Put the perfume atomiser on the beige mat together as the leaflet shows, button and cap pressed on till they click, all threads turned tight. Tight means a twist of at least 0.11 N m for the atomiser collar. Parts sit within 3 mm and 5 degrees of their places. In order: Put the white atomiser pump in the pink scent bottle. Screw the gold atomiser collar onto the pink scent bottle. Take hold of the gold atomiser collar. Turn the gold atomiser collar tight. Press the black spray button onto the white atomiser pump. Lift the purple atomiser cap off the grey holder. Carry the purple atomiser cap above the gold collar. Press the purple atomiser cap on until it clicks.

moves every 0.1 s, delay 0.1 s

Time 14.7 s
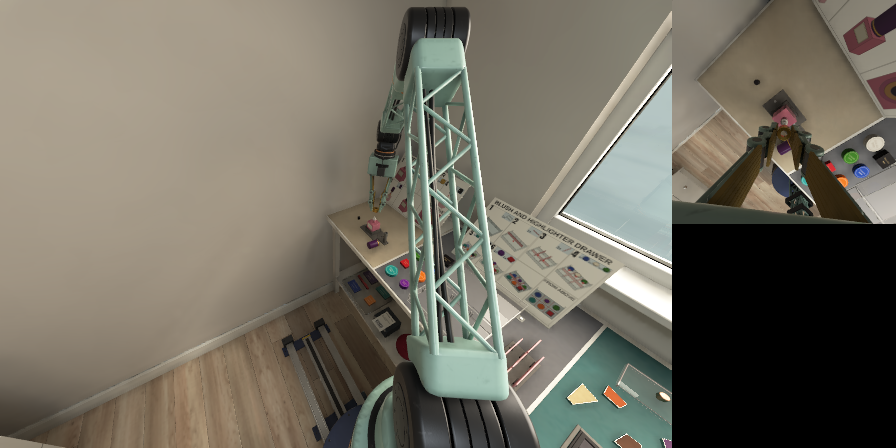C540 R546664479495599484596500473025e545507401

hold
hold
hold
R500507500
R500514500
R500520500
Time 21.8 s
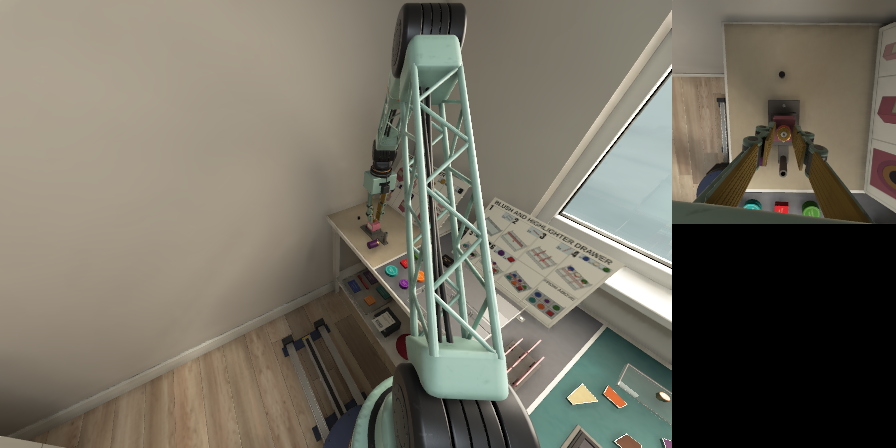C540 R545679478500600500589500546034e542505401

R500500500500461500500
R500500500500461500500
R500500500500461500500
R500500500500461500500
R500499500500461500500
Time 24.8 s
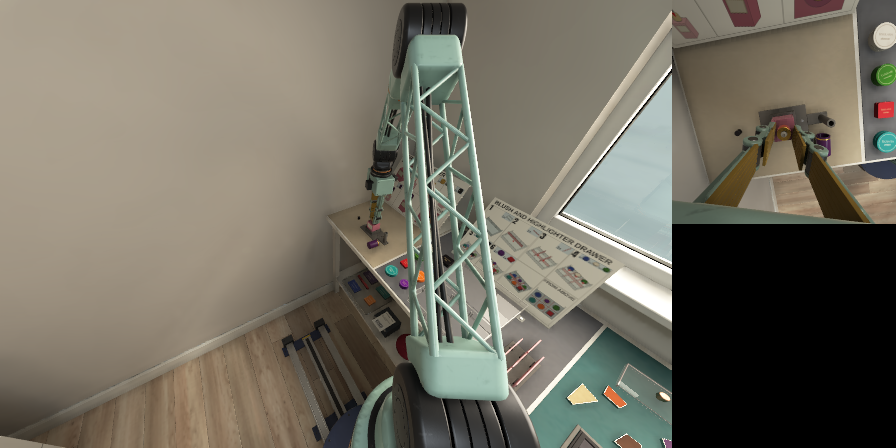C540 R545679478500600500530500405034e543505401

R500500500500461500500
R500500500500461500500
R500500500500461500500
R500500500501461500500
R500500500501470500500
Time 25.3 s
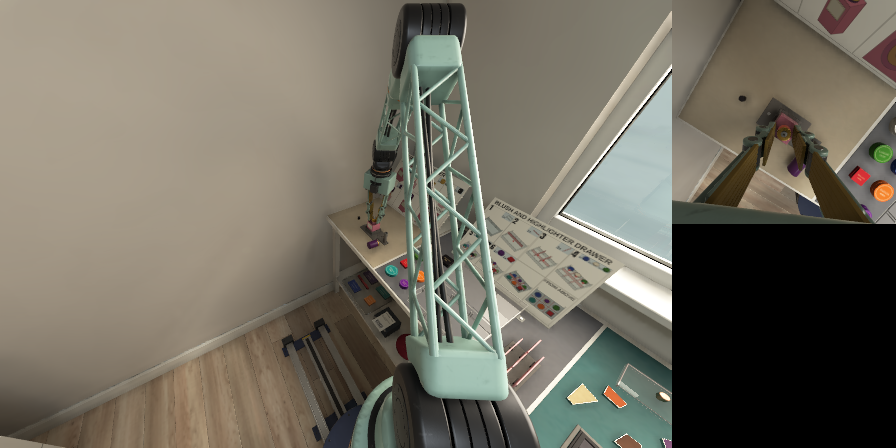C540 R545679478500600499588500452034e542505401

R500500500500486500500
R500500500
hold
hold
R500500500500517500466
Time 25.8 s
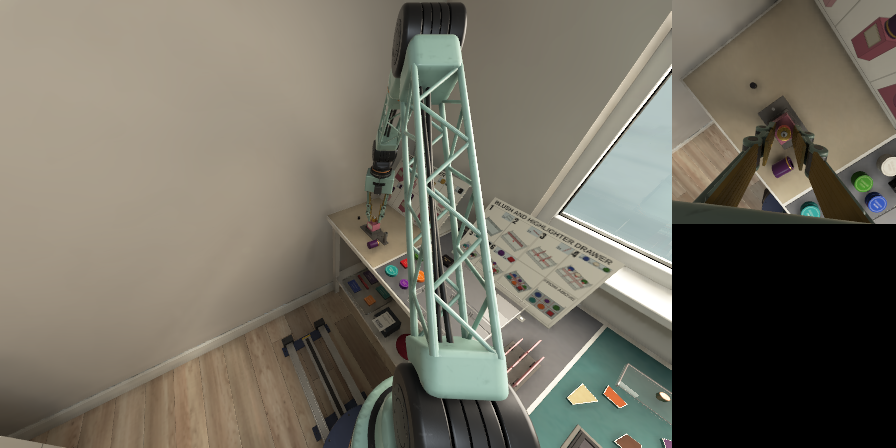C540 R545679478500600500597500477034e542505401

R500500500500533500500
R500500500500539500485
R500500500500540500500
R500500500500540500500
R500500500500539500500
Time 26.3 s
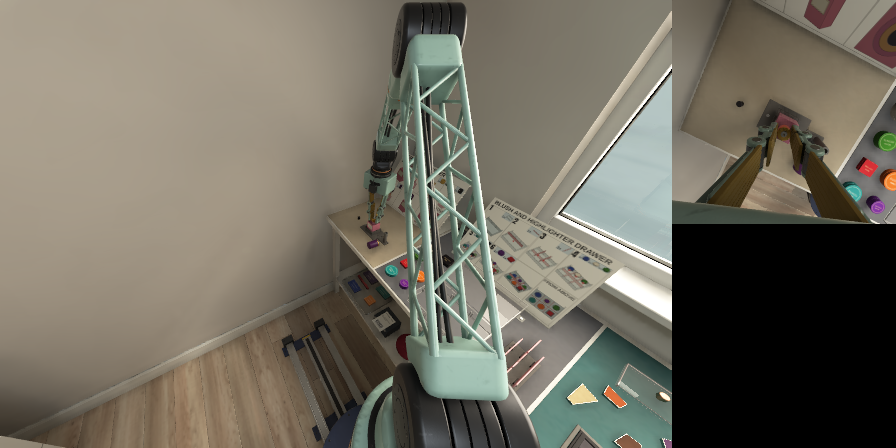C540 R545679478500600500571500429025e542505400

R500500500500539500500
R500500500500539500490
R500500500500539500500
R500500500500539500500
R500500500500539500500
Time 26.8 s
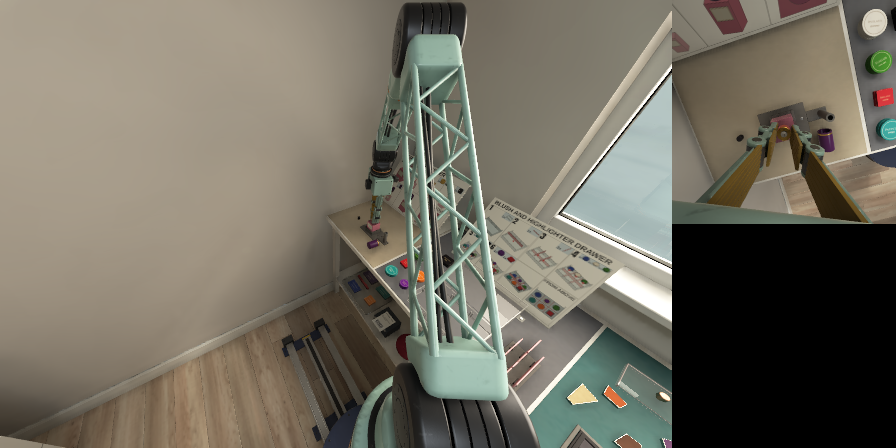C540 R545679478500600500503500400025e542505400

R500500500500539500500
R500500500500539500500
R500500500500540500500
R500500500500539500500
R500500500500539500500
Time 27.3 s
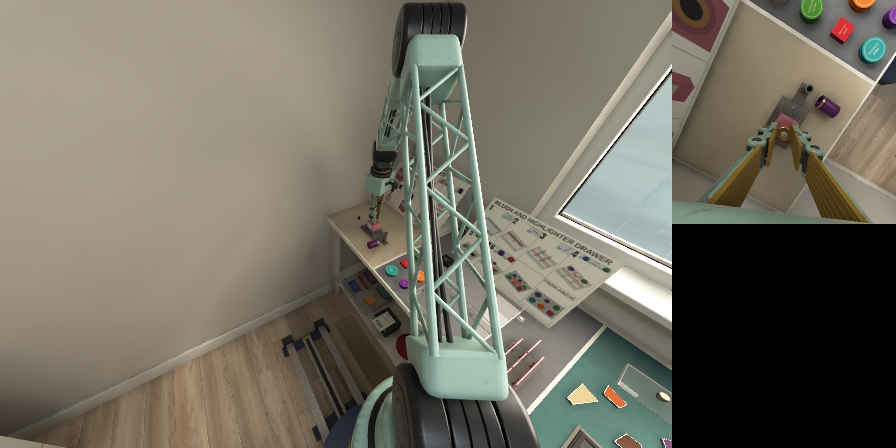C540 R545679478500600500433500425025e542505400

R500500500500539500500
R500500500500539500500
R500500500500539500500
R500500500500539500500
R500500500500539500500
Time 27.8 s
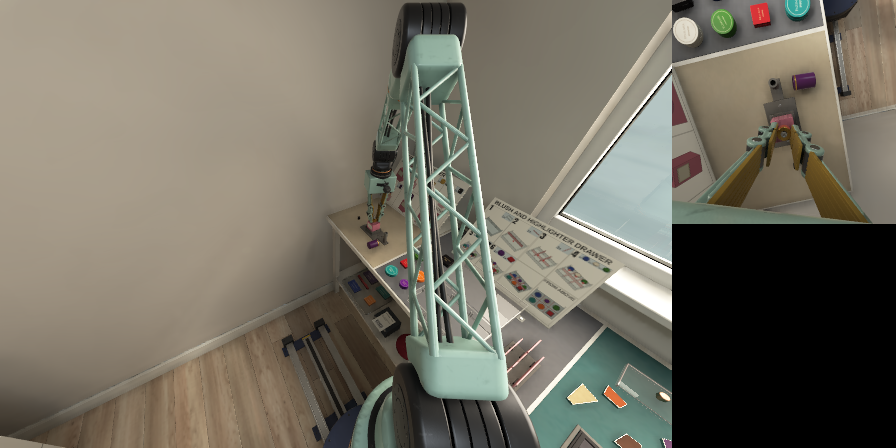C540 R545679478500600500400500491025e542505401

R500500500500539500500
R500500500500539500500
R500500500500539500500
R500500500500539500500
R500500500500539500500
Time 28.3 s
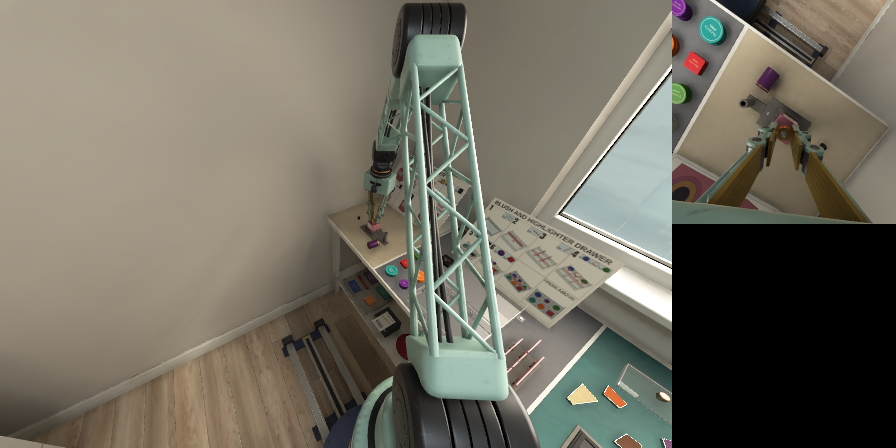C540 R545679478500600500421500562025e542505401

R500500500500540500500
R500500500500539500500
R500500500500539500500
R500500500500539500500
R500500500500539500500
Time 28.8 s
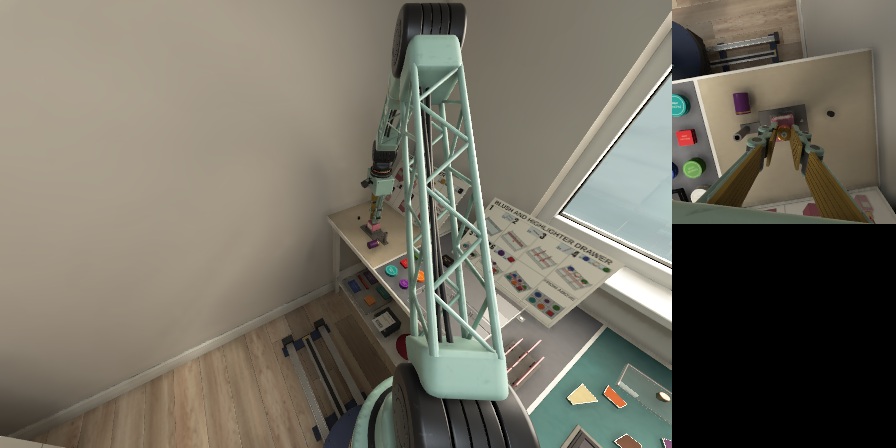C540 R545679478500600500485500599025e542505401

R500500500500539500500
R500500500500539500500
R500500500500539500500
R500500500500539500500
R500500500500539500500
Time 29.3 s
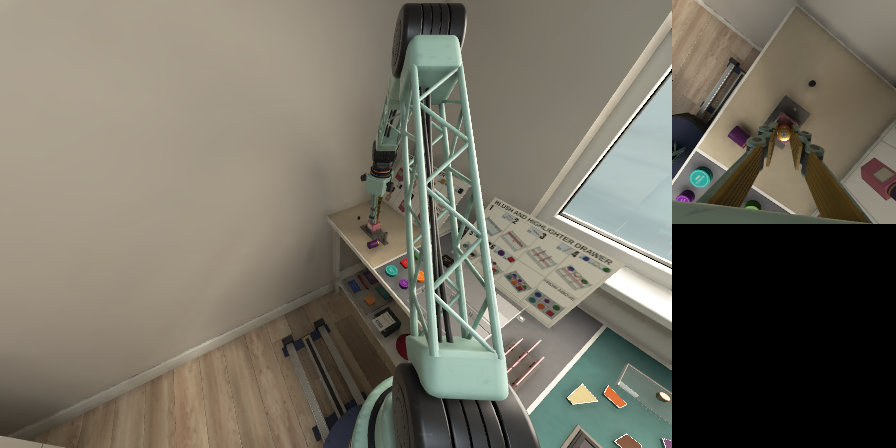C540 R545679478500600500557500582025e542505401

R500500500500539500500
R500500500500539500500
R501500500500534500510
R500500500500506500509
R500500500500476500500
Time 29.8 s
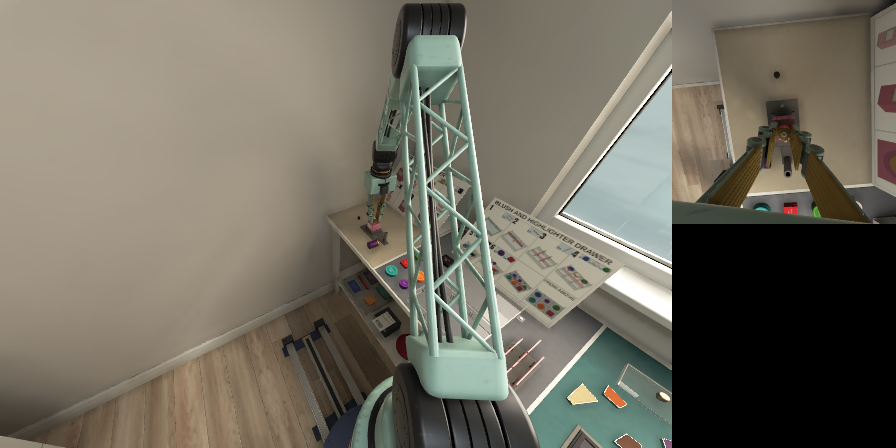C540 R545679478500600500597500524026e543505401

R500500500500462500500
R500500500500460500500
R500500500500460500500
R500500500500460500500
R500500500500460500500
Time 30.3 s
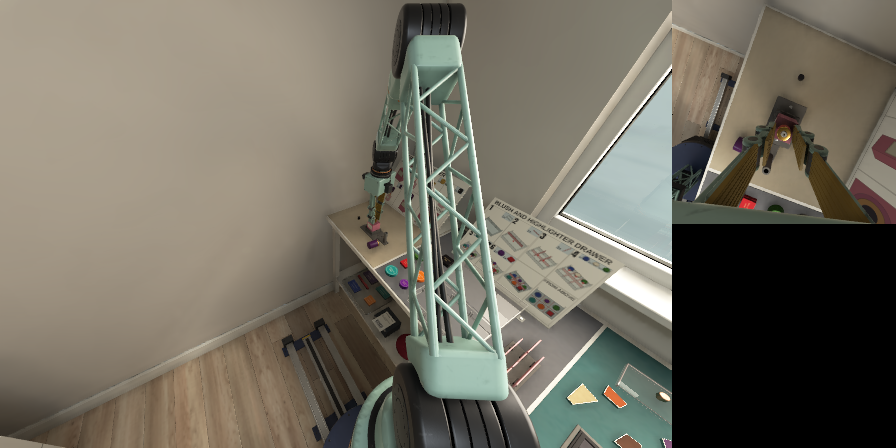C540 R545679478500600500565500576034e542505401

R500500500500461500500
R500500500500461500500
R500500500500461500500
R500500500500461500500
R500500500500461500500
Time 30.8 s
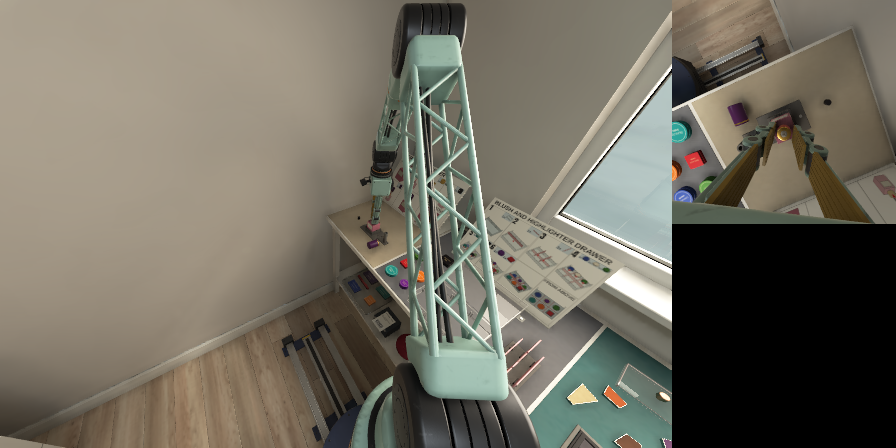C540 R545679478500600500495500600034e542505401

R500500500500461500500
R500500500500461500500
R500500500500461500500
R500500500500461500500
R500500500500461500500
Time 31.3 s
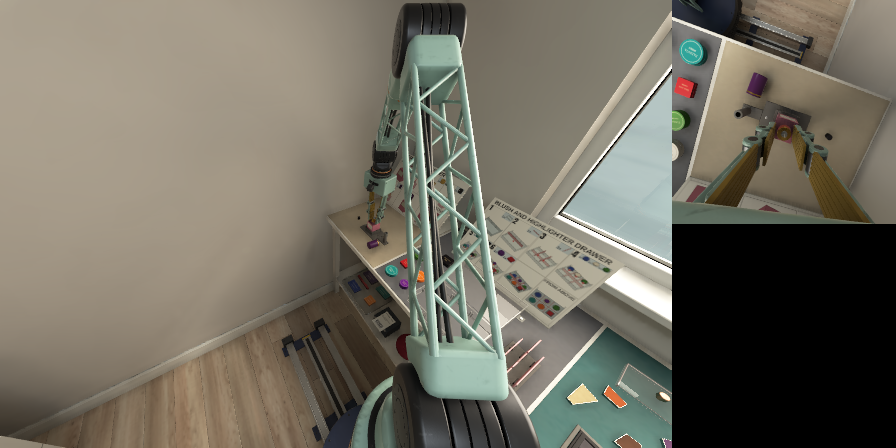C540 R545679478500600500428500569034e542505401

R500500500500461500500
R500500500500461500500
R500500500500460500500
R500500500500460500500
R500500500500461500500
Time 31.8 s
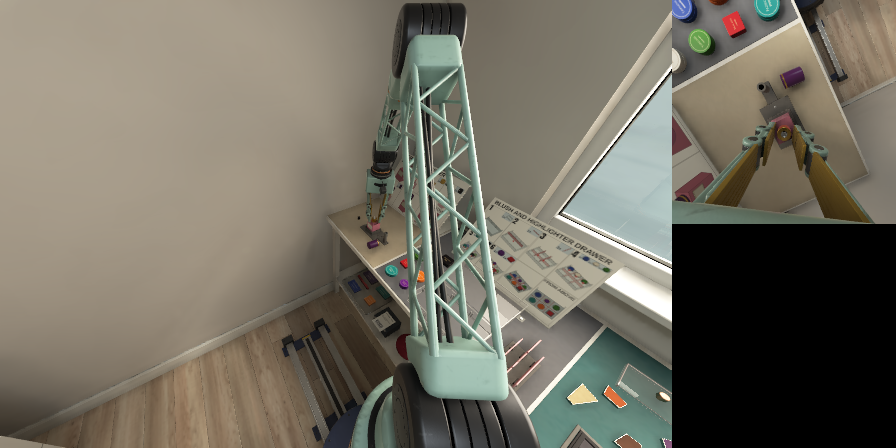C540 R545679478500600500400500500034e542505401

R500500500500461500500
R500500500500461500500
R500500500500461500500
R500500500500461500500
R500500500500461500500
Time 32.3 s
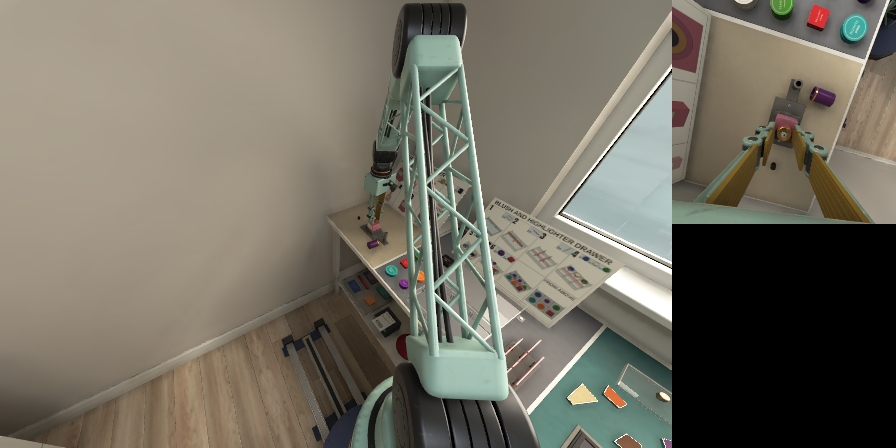C540 R545679478500600500427500432034e543505401

R500500500500461500500
R500500500500461500500
R500500500500461500500
R500500500500461500500
R500500500500461500500
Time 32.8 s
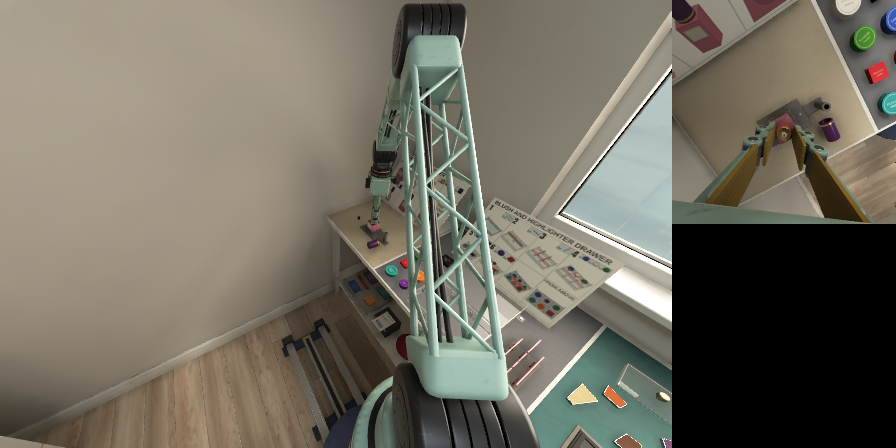C540 R545679478500600500494500400034e543505401

R500500500500461500500
R500500500500461500500
R500500500500461500500
R500500500500461500500
R500500500500461500500
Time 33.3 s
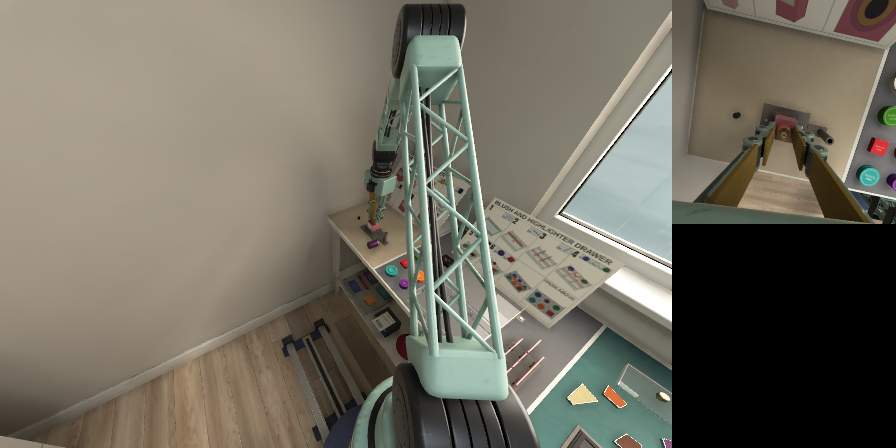C540 R545679478500600500564500423034e542506401

R500500500500461500500
R500500500500464500500
R500500500500478500500
R500500500500492500500
hold
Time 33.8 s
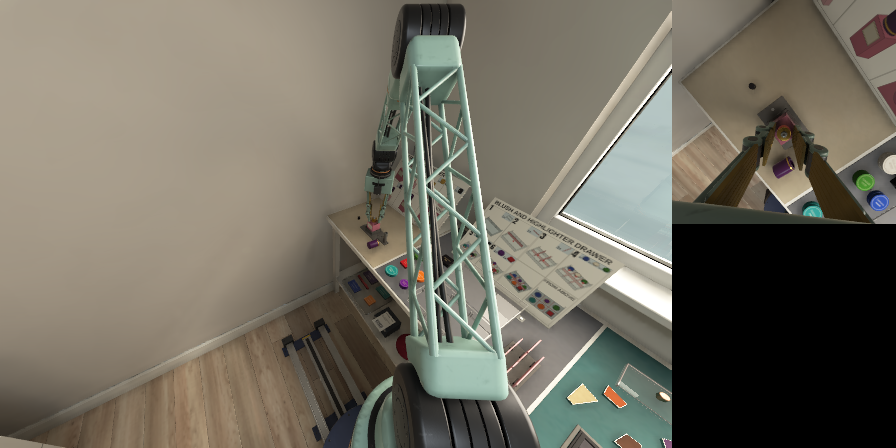C540 R545679478500600500597500477034e542506401

hold
R500500500500518500466
R500500500500534500500
R500500500500539500485
R500500500500540500500
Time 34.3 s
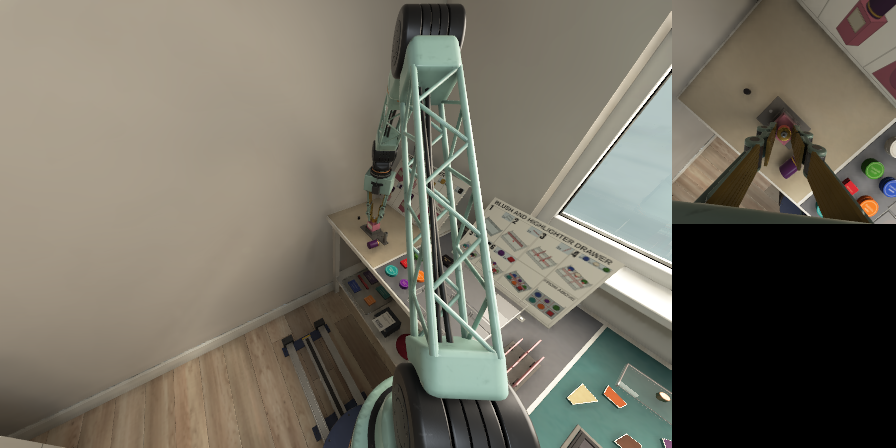C540 R545679478500600500589500454026e542506401

R500500500500540500500
R500500500500539500491
R500500500500539500500
R500500500500539500500
R500500500500539500500
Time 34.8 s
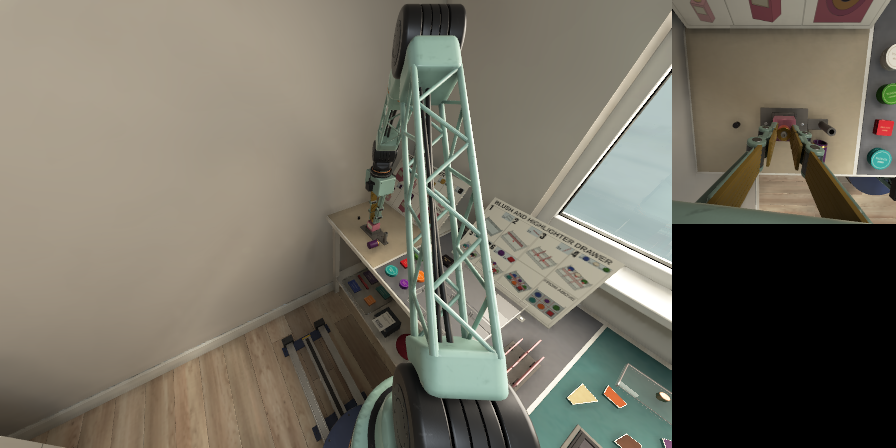C540 R545679478500600500533500406025e542506401

R500500500500540500500
R500500500500539500500
R500500500500539500500
R500500500500539500500
R500500500500539500500
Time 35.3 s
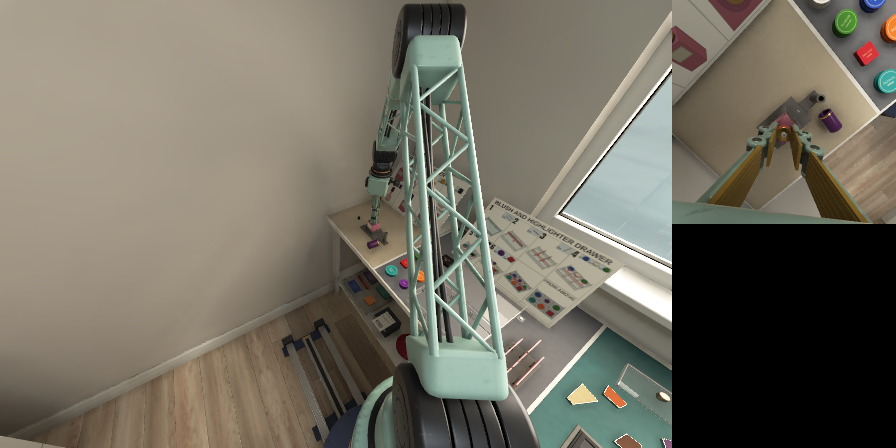C540 R545679478500600500459500409025e543505401

R500500500500539500500
R500500501500539500500
R500500501500539500500
R500500500500539500500
R500501500501540500500
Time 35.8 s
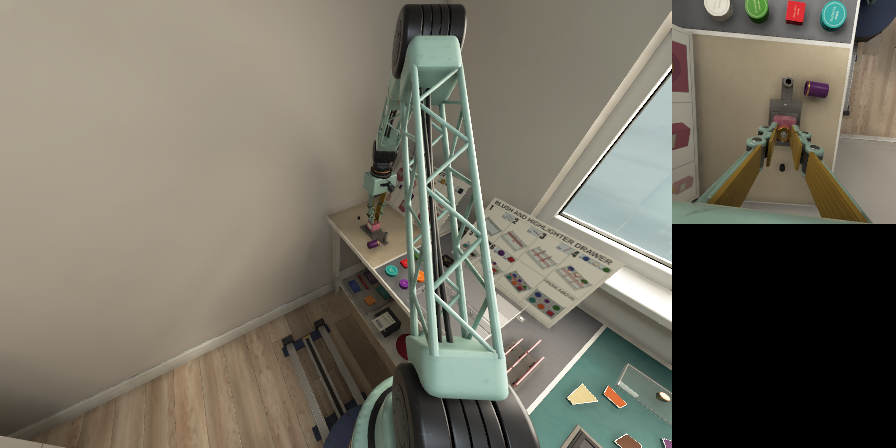C540 R545679478500600499408500461025e543506401

R500501500501540500500
R500500501500539500500
R500500501499539500500
R501500500500539500500
R501501500501539500500
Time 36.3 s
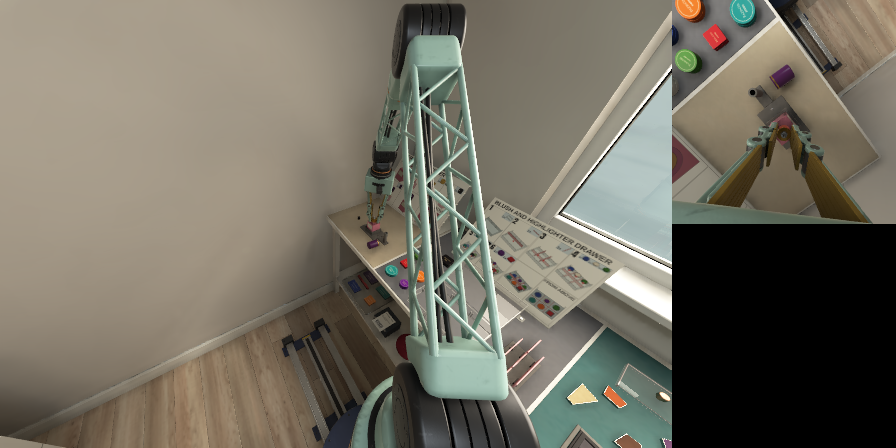C540 R545679478500600500407500536025e542506401

R500501500501539500500
R500500501499539500500
R500501501499539500500
R500501500500539500500
R500501500501539500500
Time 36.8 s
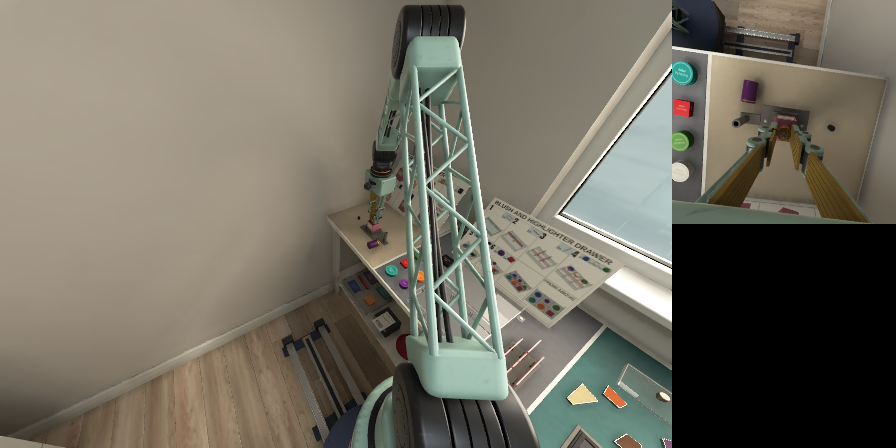C540 R545679478500600499456501590025e542506401

R500501500501539500500
R500501500500539500500
R500501500500539500500
R501501500500539500500
R501500500500540500500
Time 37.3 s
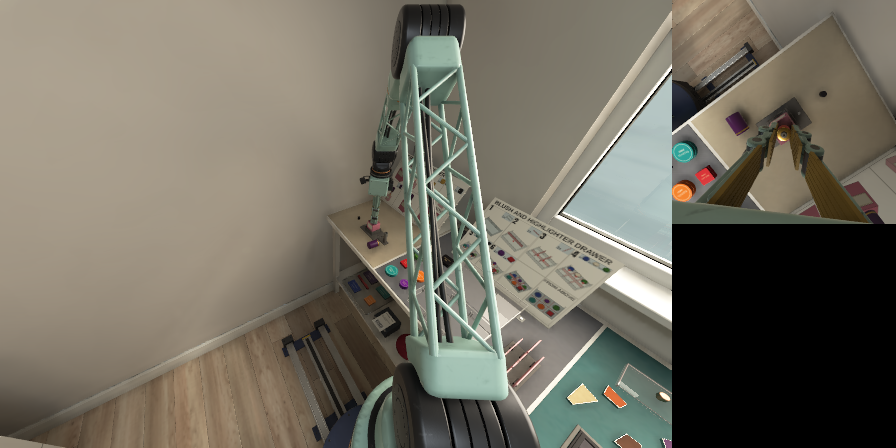C540 R545680478500600500530500596025e542506401

R500501500501540500500
R500501500501539500500
R500501500500539500500
R501500500500539500500
R500500500500534500510
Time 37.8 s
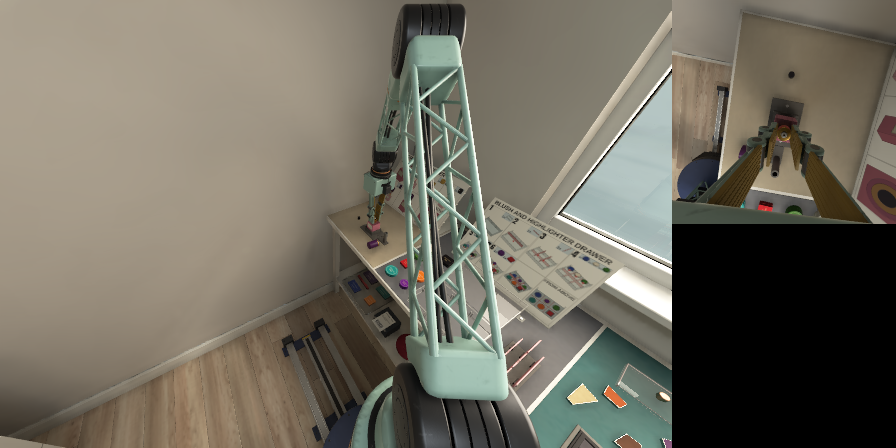C540 R545680478500600500587500549025e542506401

R500500500500506500509
R500500500500476500500
R500500500500462500500
R500500500500459500500
R500500500500460500500
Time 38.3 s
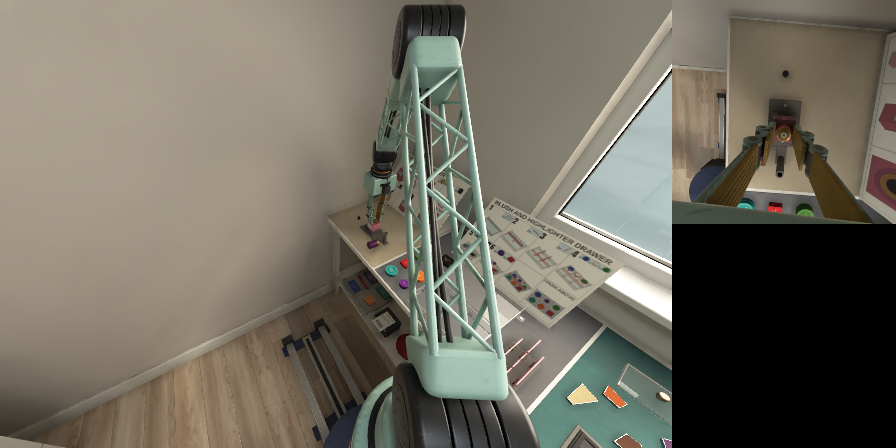C540 R545680478500600500585500552034e543506401

R500500500500461500500
R500500500500461500500
R500500500500461500500
R500500500500461500500
R500500500500460500500
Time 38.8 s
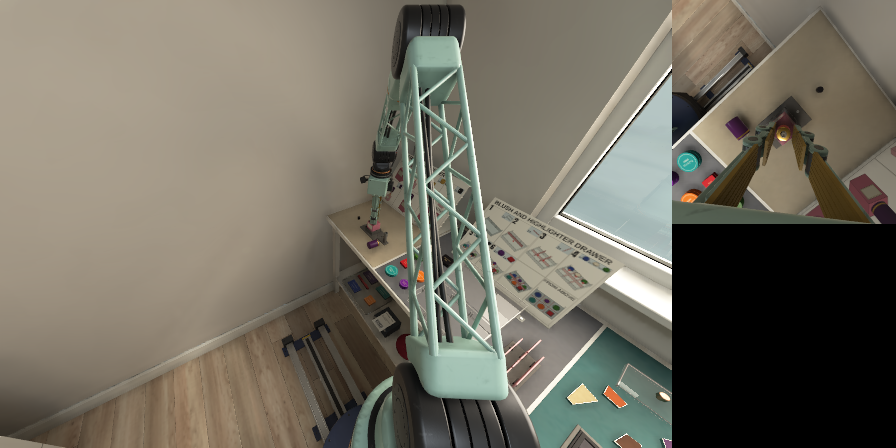C540 R545680478500600500525500597034e542506401

R500500500500460500500
R500500500500461500500
R500500500500461500500
R500500500500461500500
R500500500500461500500
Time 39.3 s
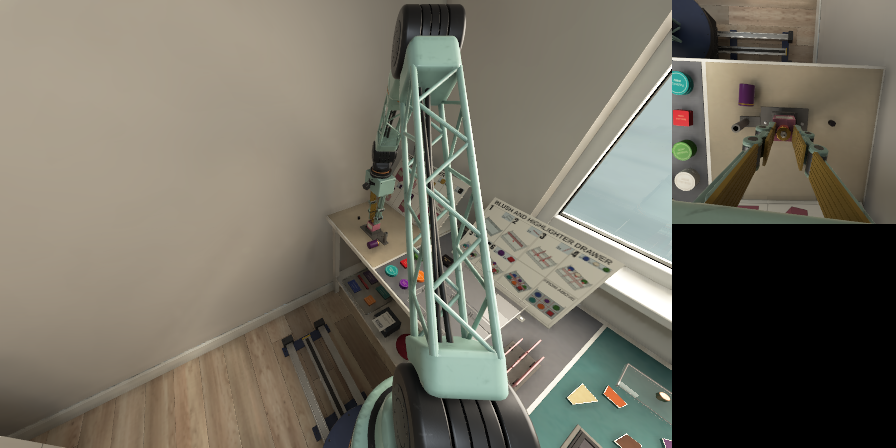C540 R545680478500600500451500587034e542506401

R500500500500461500500
R500500500500461500500
R500500500500461500500
R500500500500461500500
R500500500500461500500
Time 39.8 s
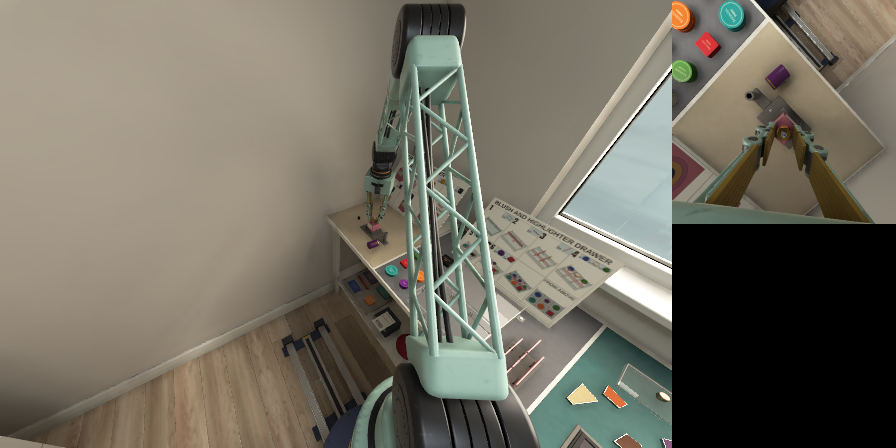C540 R545680478500600500405500531034e542506401

R500500501500461500500
R500500501500461500500
R500500500500461500500
R500500499500461500500
R500500500500473500500
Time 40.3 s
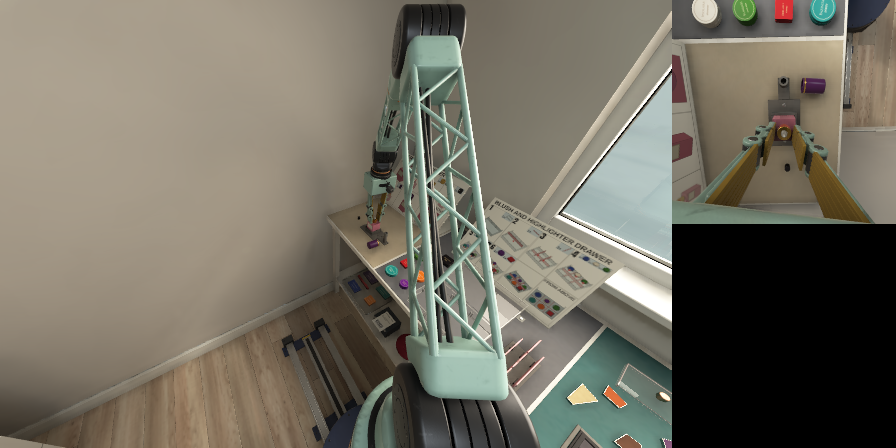C540 R545680478500600500410500457034e542506401

R500500500500489500500
R500500500
R500500500500501500466
hold
R500500500500500500500
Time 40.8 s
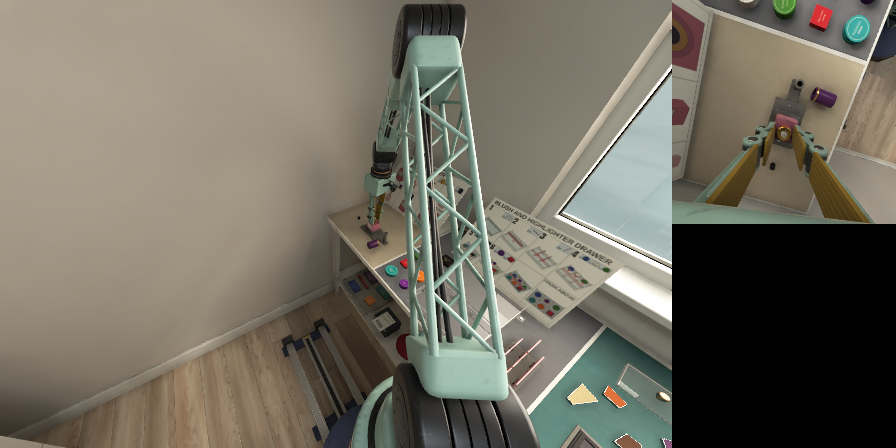C540 R545680478500600500423500436034e543506401

hold
hold
hold
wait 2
R500500500500517500500
R500500500500534500500
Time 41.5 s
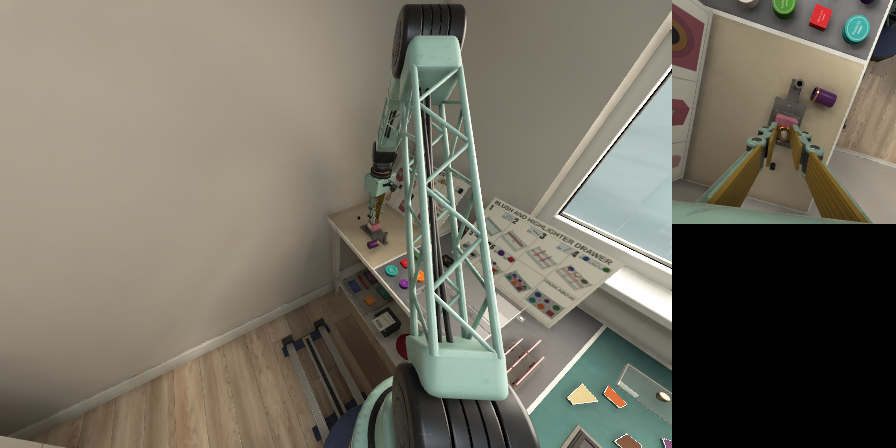C540 R545680478500600500423500436025e543506401

R500500500500540500500
R500500500500540500500
R500500500500540500500
R500500500500539500500
R500500500500540500500
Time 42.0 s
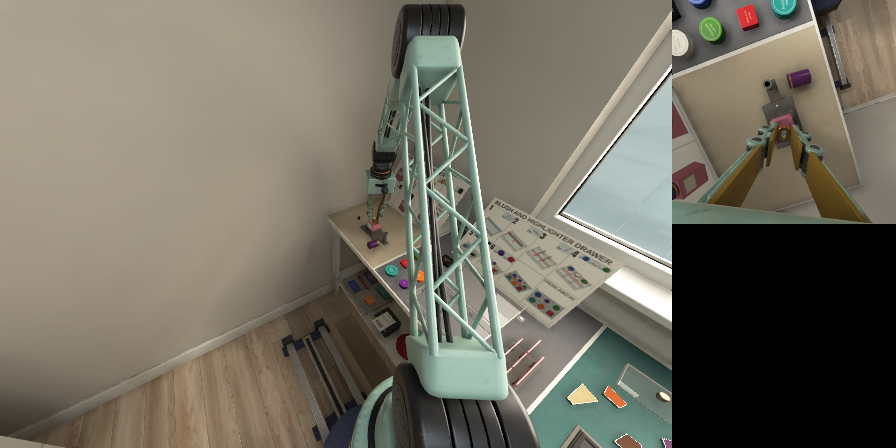C540 R545680478500600500400500503025e542506401

R500500500500540500500
R500500500500539500500
R500500500500539500500
R500500500500540500500
R500500500500540500500
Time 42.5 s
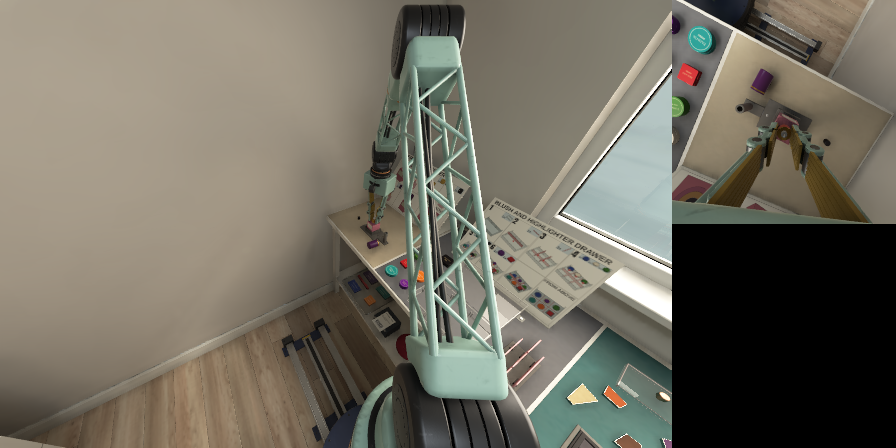C540 R545680478500600500430500571025e542506401

R500500500500540500500
R500500500501540500500
R500500500501540500500
R500500500500540500500
R500500501500540500500
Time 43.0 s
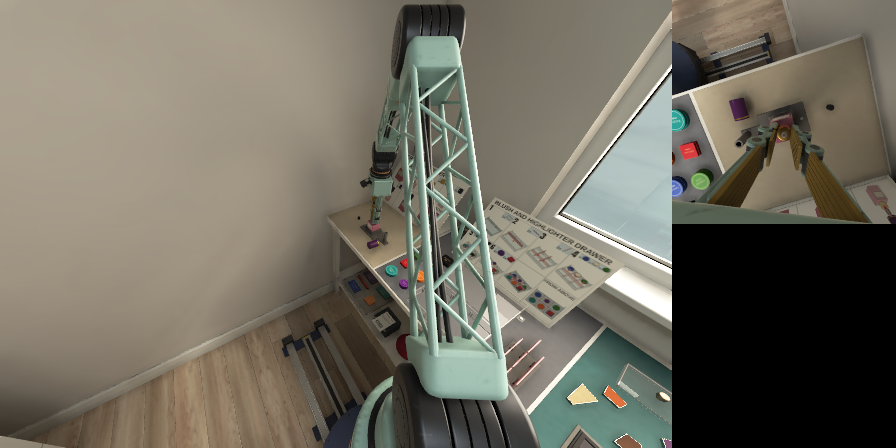C540 R545680478500600500499500600025e542506401

R500500500500493500500
hold
hold
hold
hold
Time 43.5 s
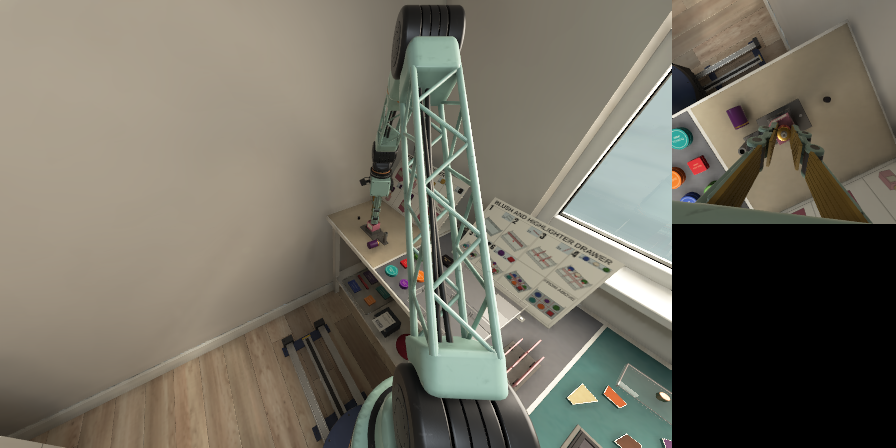C540 R545680478500600500509500600025e542506401

R500500500500516500500
R500500500500533500500
R500500500500540500500
R500500500500541500500
R500500500500540500510
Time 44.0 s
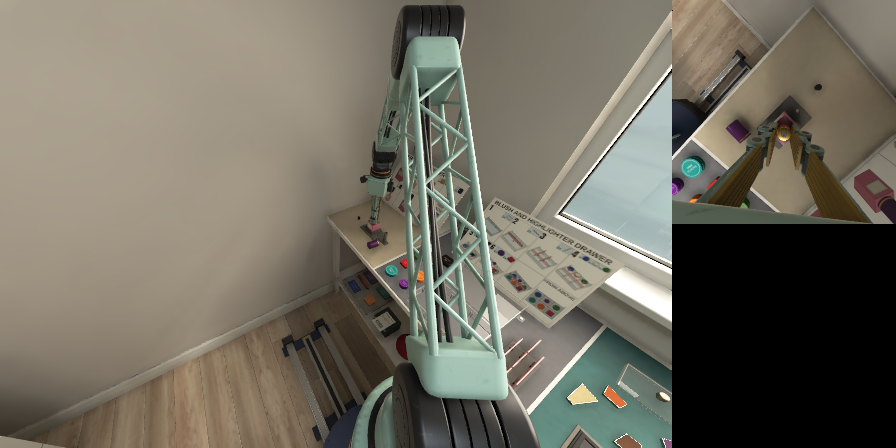C540 R545680478500600500546500589026e542506401

R500500500500530500500
R500500500500514500500
hold
hold
hold
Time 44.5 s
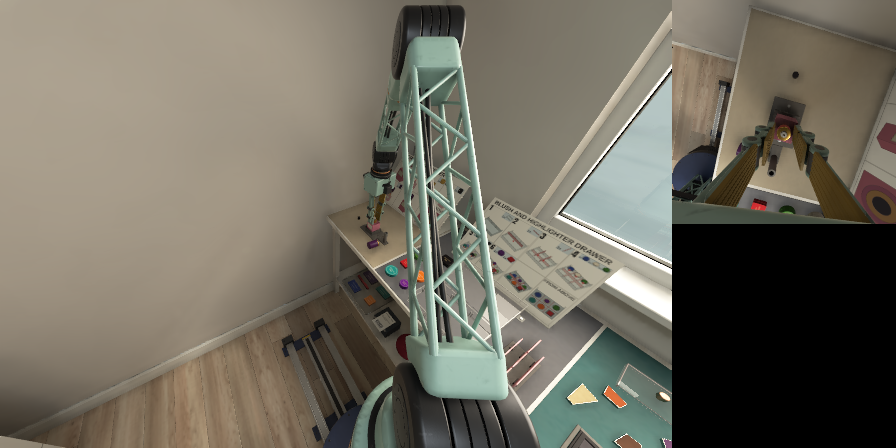C540 R545680478500600499579500562036e543506401

R500489500
R500478501
R497468505500498500500
R494470510500495500500
R492482511500490500500
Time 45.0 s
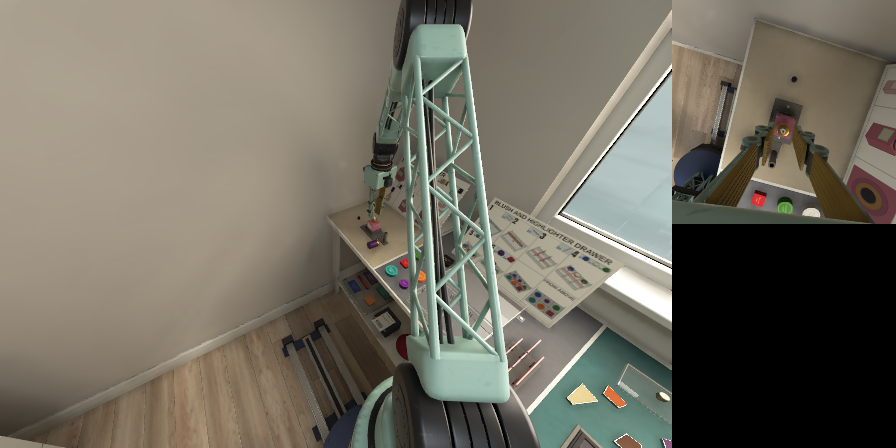C540 R544670479500600500577500563036e542501398

R492497512500485500497
R491509514499482500500
R490513517500481500500
R489514518500481500500
R488515518501482500500
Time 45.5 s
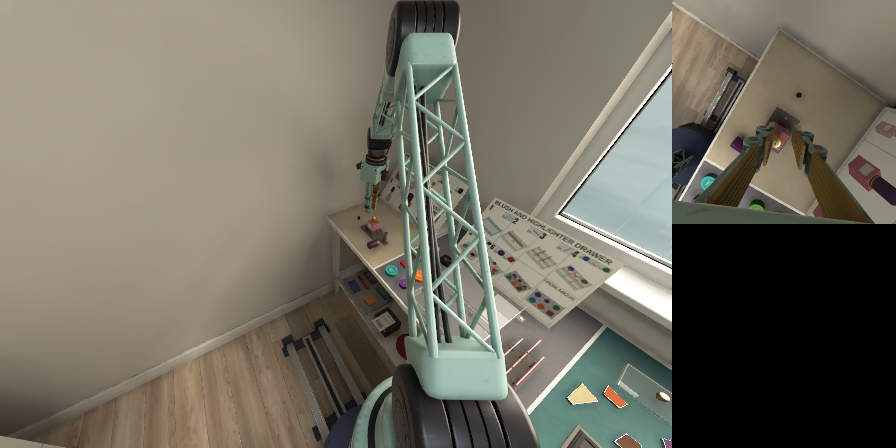C540 R539670487500600499555501584033e539505400

R488515519501482500500
R488514518501482500500
R489514518501482501497
R488514518502482501500
R489513516502483501500
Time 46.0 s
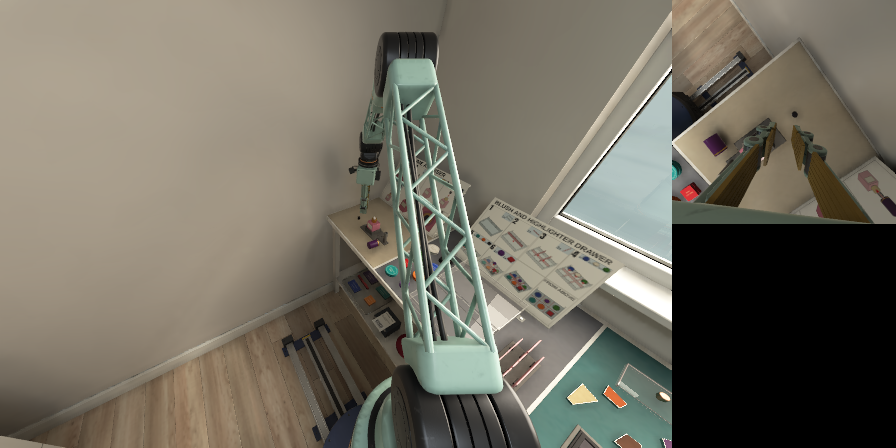C540 R533678497500600499522501597030e535516408

R490512514502485500500
R494513511501489500500
R495515508501494500500
R498513504
R499510501
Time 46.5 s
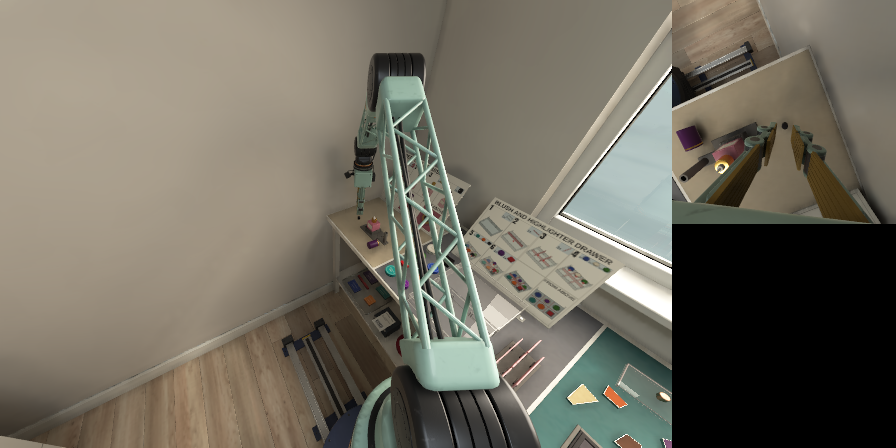C540 R529686503500600499502501600030e532525413

R500506500501500501500
hold
R501499500501500500500
hold
hold
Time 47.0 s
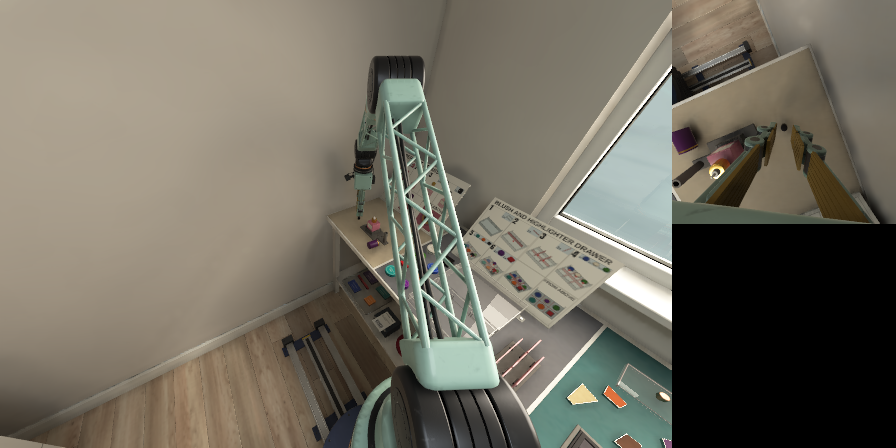C540 R529688503500600500501500600030e532526413

R500507500
R500513500
R500518501
R500516500
R500513500
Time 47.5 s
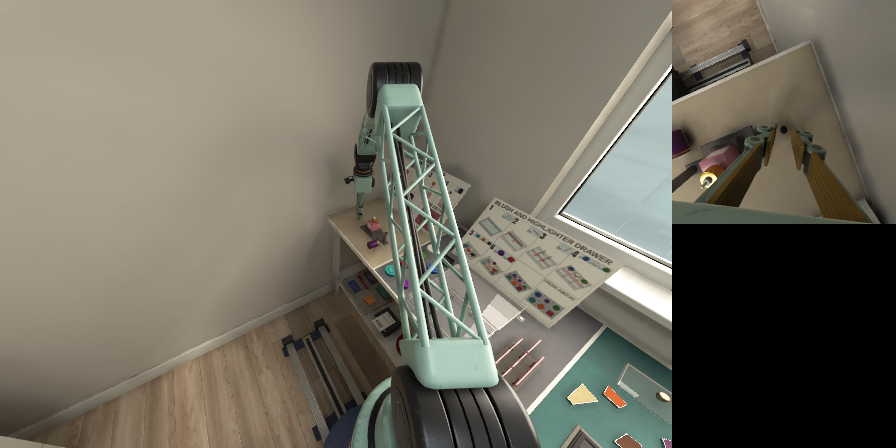C540 R529693503500600500501500600030e532529415

R500509500
hold
hold
hold
R500500500500500500470
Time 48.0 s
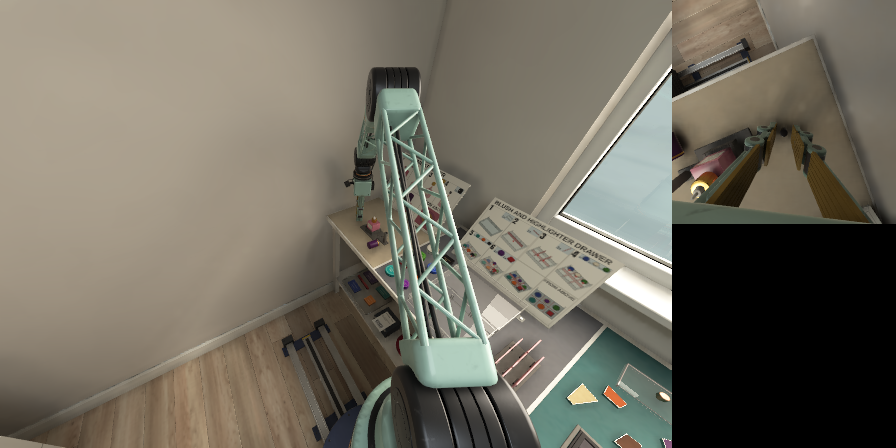C540 R529696503500600500501500600030e532532416

hold
hold
hold
hold
hold
hold
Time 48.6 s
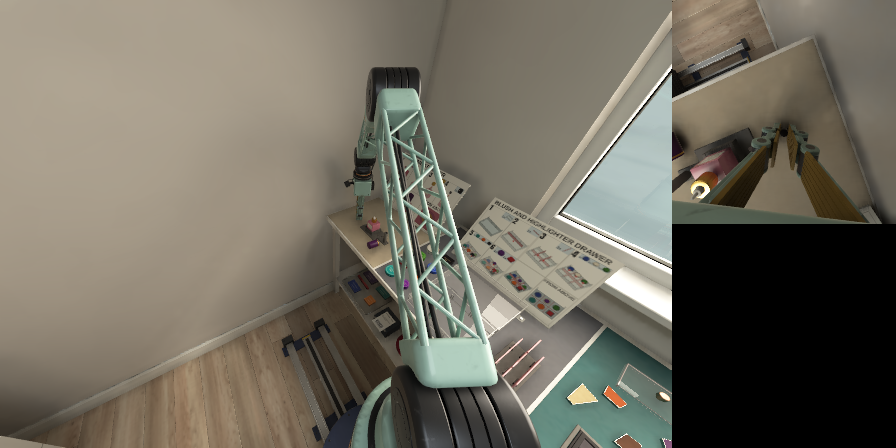C540 R529696503500600500501500600014e532532416

hold
R500489500
R500475499
R503460494
R507456489499499500500
R511461483499493500500
